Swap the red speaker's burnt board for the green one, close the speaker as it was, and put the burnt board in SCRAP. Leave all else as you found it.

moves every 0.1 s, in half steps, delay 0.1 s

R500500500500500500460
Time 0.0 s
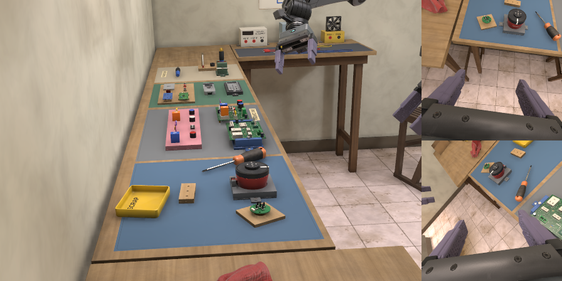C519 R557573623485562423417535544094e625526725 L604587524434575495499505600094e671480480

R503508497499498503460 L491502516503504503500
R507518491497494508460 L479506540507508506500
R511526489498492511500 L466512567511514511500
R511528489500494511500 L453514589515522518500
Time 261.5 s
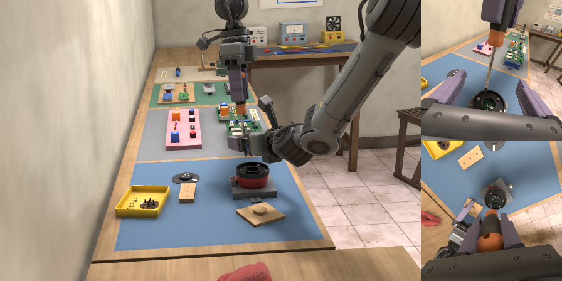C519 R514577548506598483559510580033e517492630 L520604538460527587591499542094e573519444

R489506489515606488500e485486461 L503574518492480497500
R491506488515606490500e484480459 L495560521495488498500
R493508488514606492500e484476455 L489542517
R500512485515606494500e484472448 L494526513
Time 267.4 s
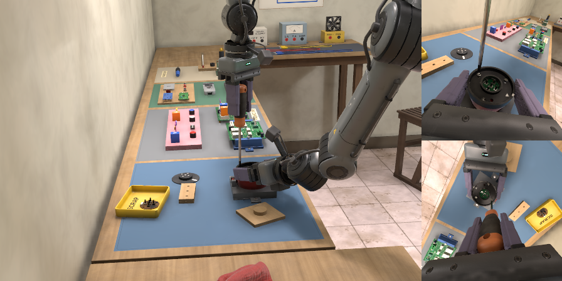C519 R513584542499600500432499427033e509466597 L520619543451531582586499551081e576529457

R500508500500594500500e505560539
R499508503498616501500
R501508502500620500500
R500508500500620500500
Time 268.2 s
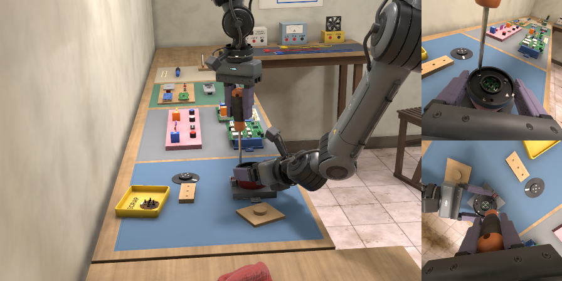C519 R513585542500600501428499569033e512483606 L520619543452531582586499551081e576529457

R501508502500618500500
R501508502500620500500e508522510
R501508502500620500500e506514509
R501508502499620498500e505512507
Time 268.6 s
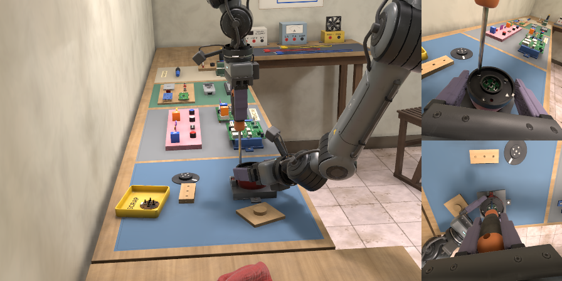C519 R513585542501600501509499600033e514488609 L520619543451531582586499551081e576529457

R501508502500614500500e501502504
R503508501500586500500e501502504
R503508501500558500500
R503508501500544500500
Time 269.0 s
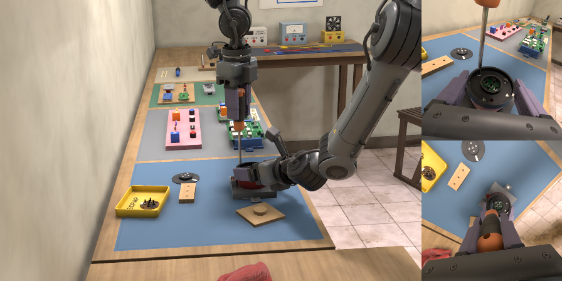C519 R513585542501600500572499569033e514489610 L520619543452531582586499551081e576528457

R503508501500540500500e501504504
R503508501500540500500e498494501
R503508501499540498500e498498501
R503508501500540500500
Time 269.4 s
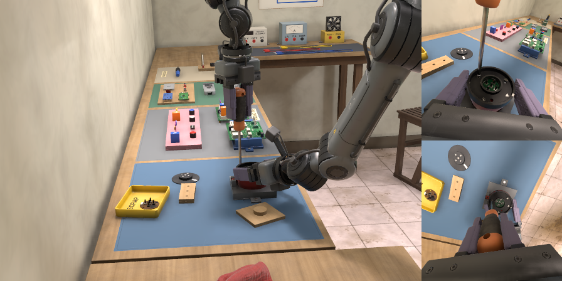C519 R513585542501600500591499541033e514489610 L520619543452531582586499551081e576529457

R503508501500540500500
R503508501500540500500
R503508501500540500500e503506503
R503508501500540500500e498494501
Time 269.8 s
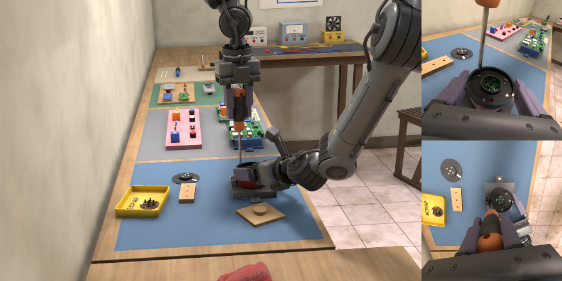C519 R513585542501600500599499516033e515491611 L520619543452531582586499551081e576529457

R502508499499546498500e499496503
R502508499500572500500
R503508501500602500500e507514508
R503508501498616501500e506514510
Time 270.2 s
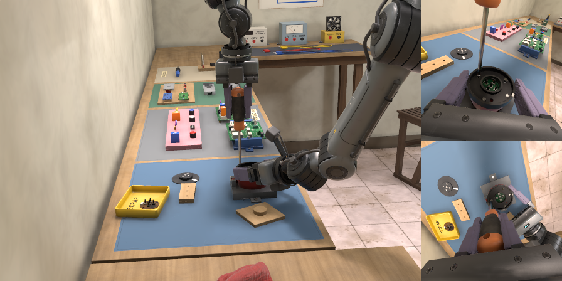C519 R513585542501600500595499470033e515491611 L520619543452531582586499551081e576528458

R503508501498612501500e502506506
R502508499500570500500e498498501
R500508500500526500500
hold
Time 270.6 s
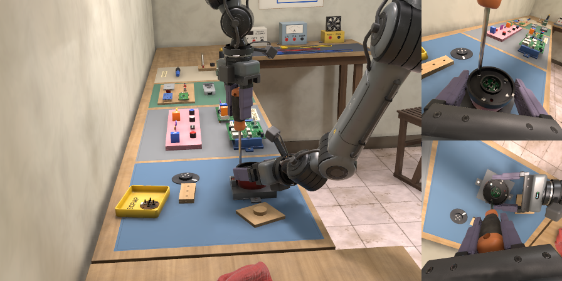C519 R513585542500600499559499419033e515491611 L520619543452531582586499551081e576529457

hold
R503508501498500501500
R502508499498492501500
R502508499498450501500
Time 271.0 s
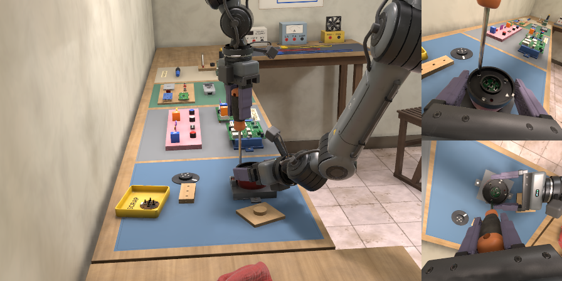C519 R513585542500600499559499419033e515491612 L520619543452531582586499551081e576529457

R500508500500406500500
R500506500500386500500e486464486
R502506499498382501500
R502508499498380501500
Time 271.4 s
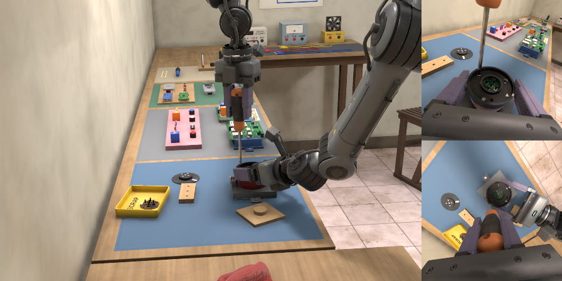C519 R513585542501600499597499474033e512484609 L520619543452531582586499551081e576529457

R502508499500380500500
R502508499500380500500e491462476
R504508499500380500500e491458471
R504508499500380500500e494458472
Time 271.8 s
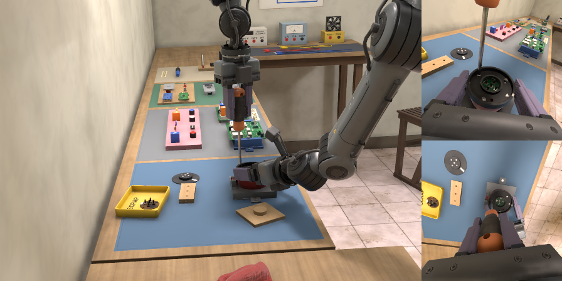C519 R512585542502600500573499568033e510476604 L520619543452531582586499551081e576529457

R504508500500380500500e497462469
R504508500498380501500e497462471
R504508500500380500500e500470472
R503508501500380500500e501486480
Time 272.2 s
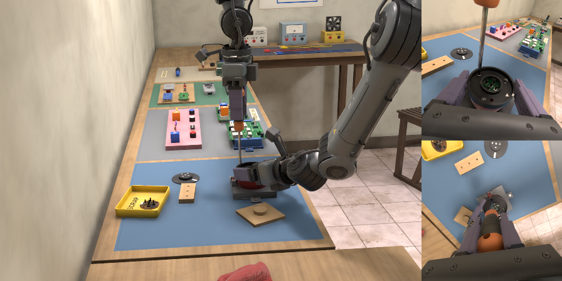C519 R513585542501600501493499600033e509468598 L520619543452531582586499551081e576528457

R503508503500380500500e501500497
R503508503500382500500e501504497
R503508503500382500500e501504502
R503508503500380500500e501498491
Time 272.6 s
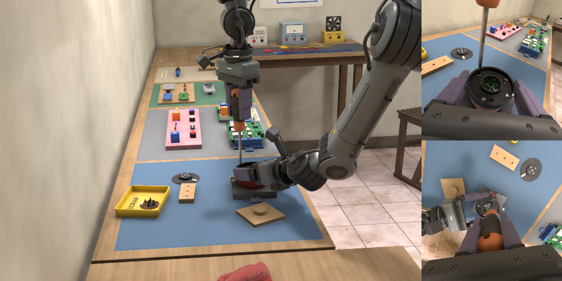C519 R513585542500600501425499566033e509467597 L520619543452531582586499551081e576529457

R501508504500380500500e500496496
R501508502500380500500e500496496
R501508502500386500500e500496496
R501508502500412500500e502496493
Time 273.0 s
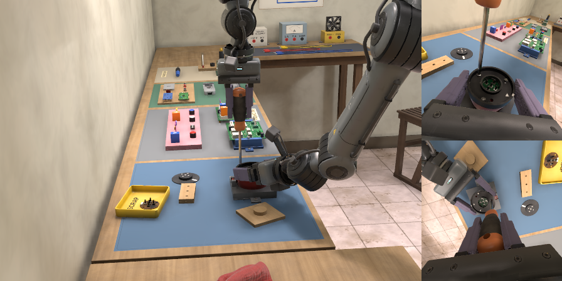C519 R513585542500600501401500483033e509465596 L519619543452531582586499551081e576529457

R501508502501442502500e501504502
R501508502501458502500e500510506
R501508502500462500500
R501508504498460501500
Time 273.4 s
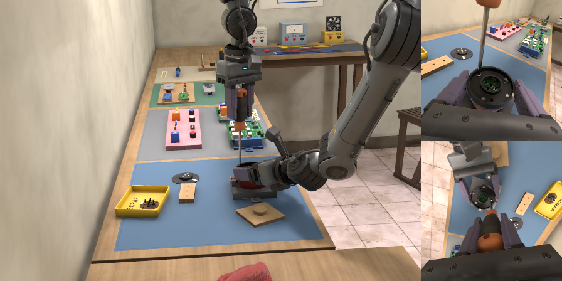C519 R513585542499600501418499443033e509465596 L519619543451531582586499551081e576529457

R501506502500462500500e500498496
R501500502500476500500e500504504
R501492502e498506511
R501490502500512500500e498504511
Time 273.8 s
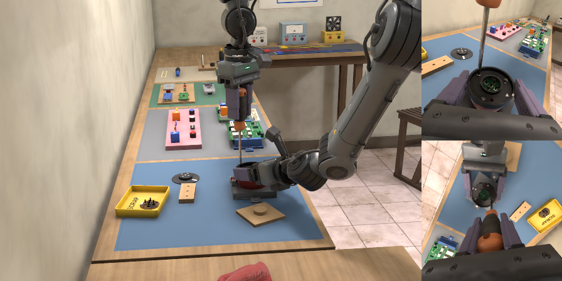C519 R513584542499600500432499427033e509465597 L520619543451531582586499551081e576529457

R502494499500530500500e499508509
R501498497500538500500
R500500500500540500500
R498498501500540500500
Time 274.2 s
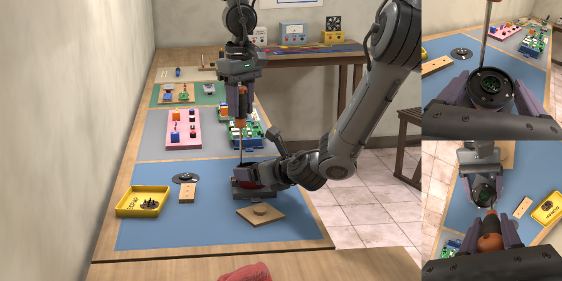C519 R513583542499600500415499447033e509467599 L520619543451531582586499551081e576529457

R500500500500538500500
R499500498500538500500
R500500500500538500500
R500500500500540500500
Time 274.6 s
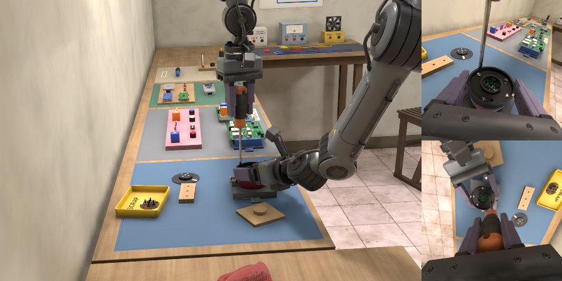C519 R513583542499600500404499470033e509470601 L520619543451531582586499551081e576529457

R500500500500540500500
R500498500501538502500
R500500500500542500500
R499500498500568500500
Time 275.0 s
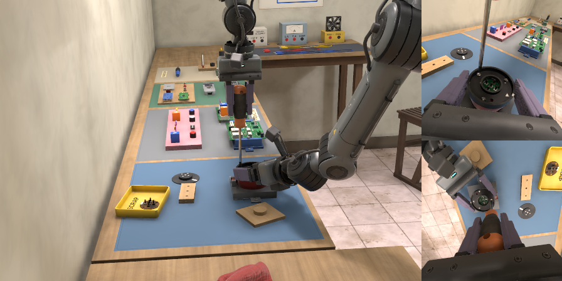C519 R513583542499600501400499500033e509473603 L520619543451531582586499551081e576529457

R497500499500596500500
R500500500500584500500
R500500500500556500500
R500500500500542500500e501502497
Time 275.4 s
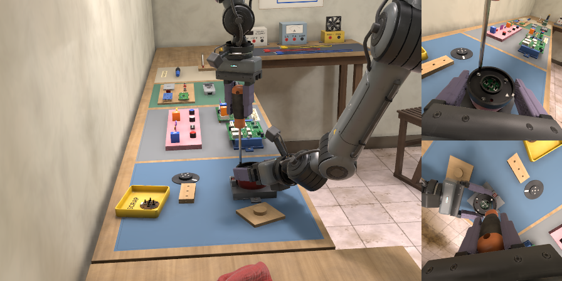C519 R513583542500600501417499556033e511479606 L520619543451531582586499551081e576529457

R500500500500540500500
R500500500500538500500
R501500502502542499500
R497498499500568500500
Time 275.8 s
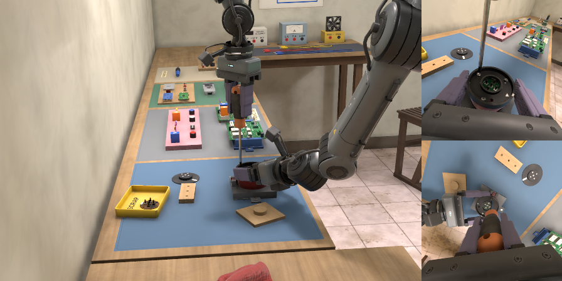C519 R513583542500600501438499578033e511480606 L520619543451531582586499551081e576528458

R500500500500598500500
R500502500500614500500
R500500500500618500500e504512505
R498500501500618500500
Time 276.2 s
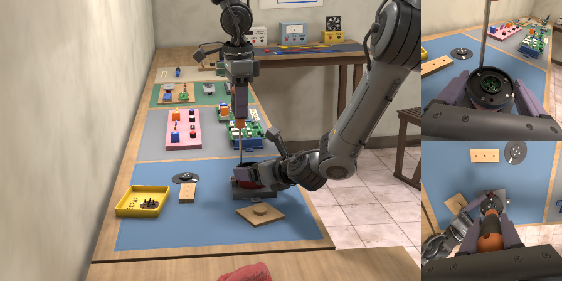C519 R513583542501600501518499598033e513486609 L520619543451531582586499551081e576528458

R498498501500618500500e500502504
R501500502500618500500e499498503
R499498498500618500500e499500503
R502500499499618498500
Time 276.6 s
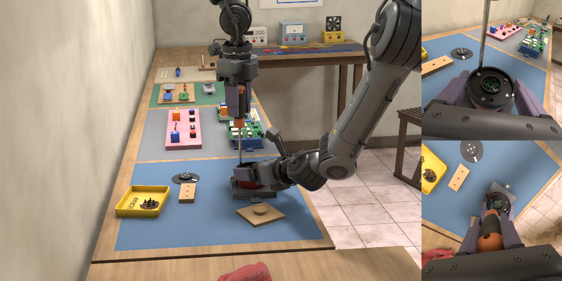C519 R513583542501600499588499547033e513486610 L520619543451531582586499551081e576529457

R501500502500618500500e502508506
R501500502502618499500e503504501
R500500500500618500500e501500502
R503502501500618500500
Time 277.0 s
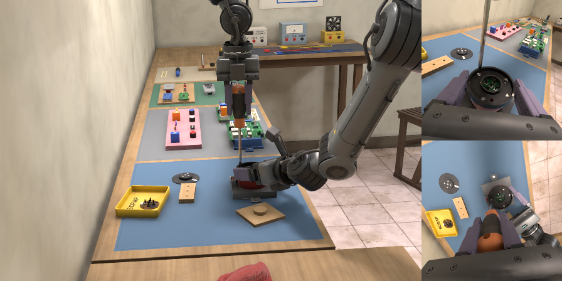C519 R513583542501600499596499472033e514488611 L520619543451531582586499551081e576528457

R498498501500612500500e501502504
R500500500500574500500
R500498500500528500500
hold
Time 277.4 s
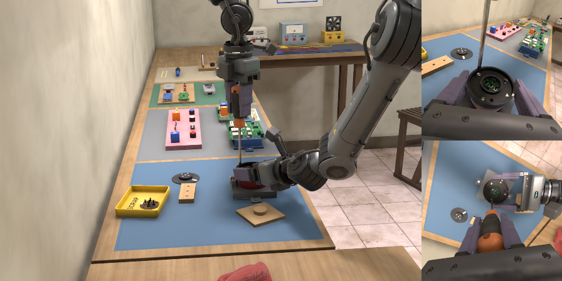C519 R513583542500600499558499419033e514489611 L520619543451531582586499551081e576528458

hold
R499510498
R499518498500492500500e500500496
R500514500500450500500e493486494
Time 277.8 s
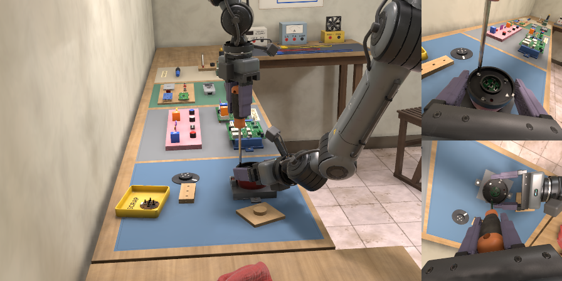C519 R513585542500600499560499420033e514489611 L520619543451531582586499551081e576528458

R500508500498412501500e489476494
R500508500498418501500e491478493
R502508499500444500500
R502508499500458500500
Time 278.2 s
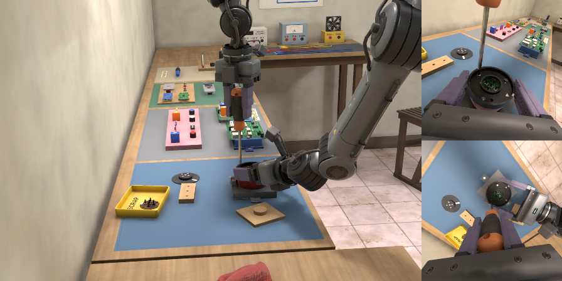C519 R513585542501600499591499459033e512484609 L520619543451531582586499551081e576529457

R503508501498460501500
R503508501498460501500
R502508499498460501500
R502508499500460500500
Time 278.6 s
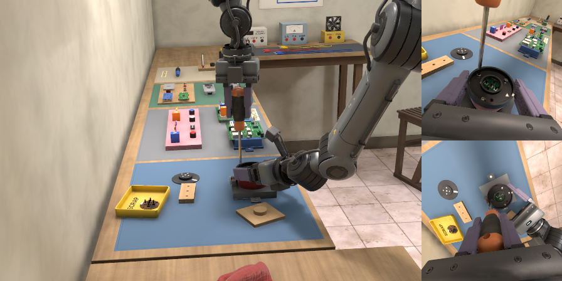C519 R513585542501600499599499487033e511482608 L520619543451531582586499551081e576529457

R502508499500460500500
R503508501500460500500
R503508501498460501500
R503508501497460499500e496486491
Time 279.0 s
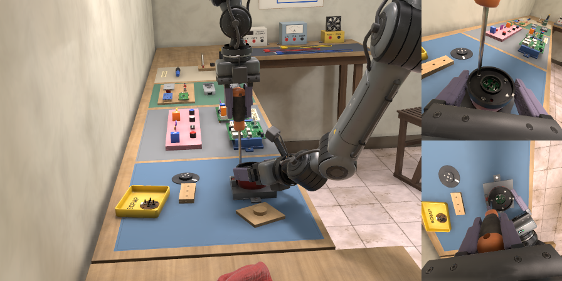C519 R513585542501600500599499517033e511480606 L520619543451531582586499551081e576529457

R500508500499454498500
R502508499500426500500
R504508500498402501500
R503508501498416501500
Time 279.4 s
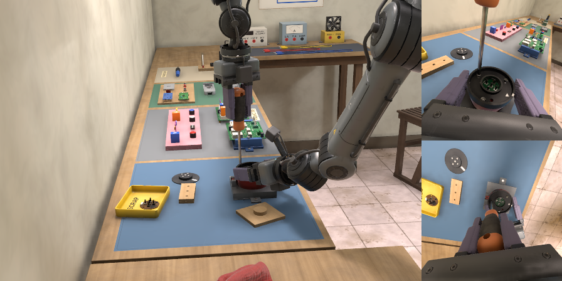C519 R513585542502600500580499559033e510474603 L520619543451531582586499551081e576528457

R503508501500444500500
R503508501500458500500
R503508501500460500500e499486487
R503508501500460500500e500484483
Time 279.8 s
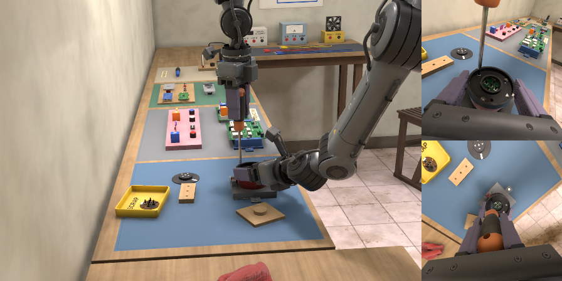C519 R513585542502600500545499589033e509470600 L520619543451531582586499551081e576528457

R503508501500454500500
R503508501500426500500e501492487
R503508501500396500500e501494487
R503508501500384500500e502500493
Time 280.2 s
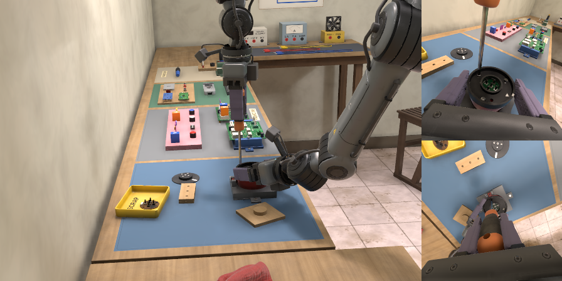C519 R513585542501600501504499600033e509467597 L520619543451531582586499551081e576528457

R503508501500382500500e502504493
R503508501500380500500e502502493
R503508501500380500500e501502497
R503508503498380501500e500502500
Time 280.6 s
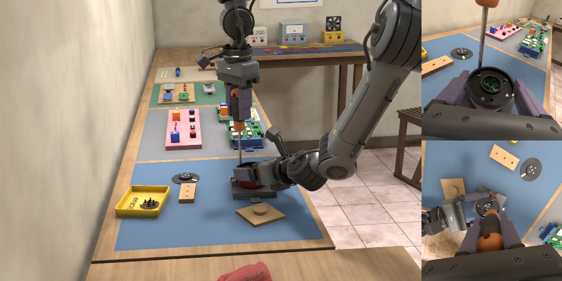C519 R513585541500600501425499566033e509467596 L520619543451531582586499551081e576529457

R503508503498380501500e500504504
R501508504500380500500e500496496
R501508502500382500500e500494496
R501508502500380500500e500500496
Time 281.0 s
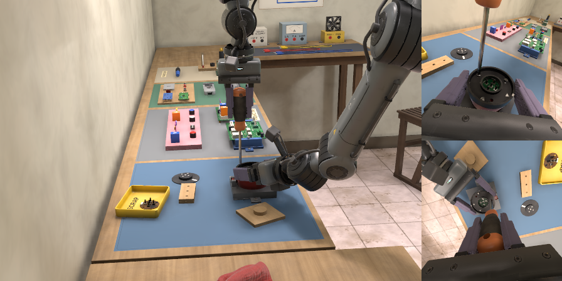C519 R513585542499600501402499482033e509465596 L520619543451531582586499551081e576529457

R501508502500388500500e500496496
R501508502500430500500
hold
hold
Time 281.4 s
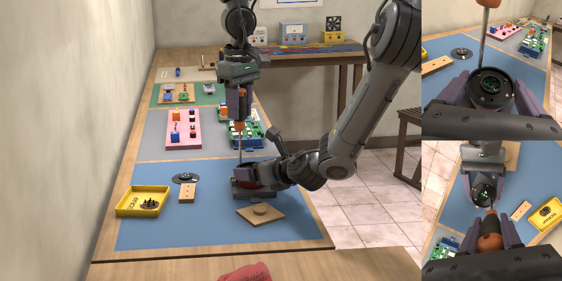C519 R513585542499600500432499427033e509463595 L520619543451531582586499551081e576529457

hold
R501500502500498500500e500504504
R503492501500506500500e498514518
R500490500501550502500e498528529
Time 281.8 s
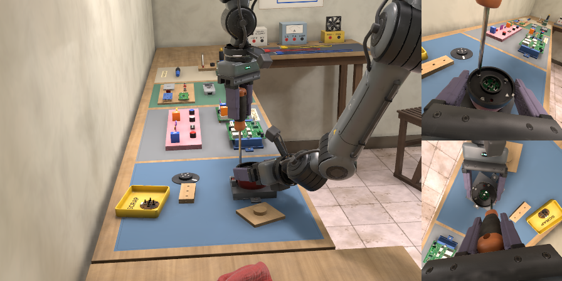C519 R513584542499600500432499427033e509465597 L520619543451531582586499551081e576528458

R500494500500594500500
R499498498500614500500
R497498499500616500500
R500500500500618500500
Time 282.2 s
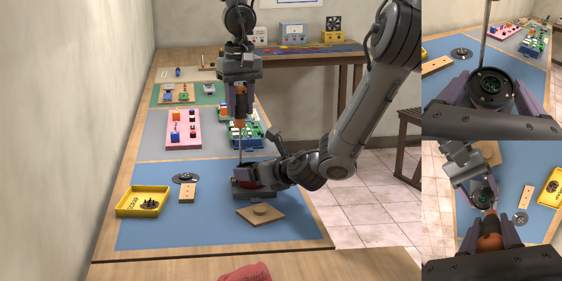C519 R513583542499600501401499488033e509473603 L520619543451531582586499551081e576529457

R500500500500618500500
R500502500500618500500e506526510
R499500498500618500500
R499500498502618499500
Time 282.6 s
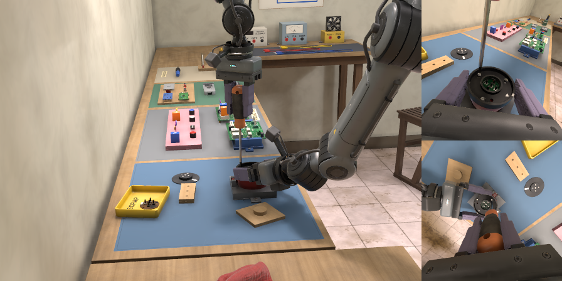C519 R513583542500600501436500577033e511480606 L520619543451531582586499551081e576528457

R500500500502618499500
R500500500500618500500e509526512
R498500501500618500500e506516509
R498500501500616500500e501504504
